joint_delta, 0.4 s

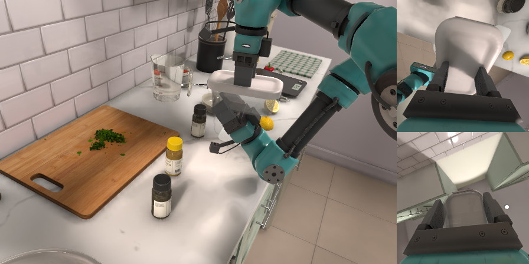R joints -16 46 114 -12 -107 -18, 694 -89 212, 69 17 71, -26 97 1, 77. L joints -38 52 46 -13 97 53, 654 -99 282, -6 0 -100, 24 -97 -1, 56. Camera 415 563 566, 39 -74 -54, -85 -51 10

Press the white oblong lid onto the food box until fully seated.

R498494500501508497491 L500494522498483503502
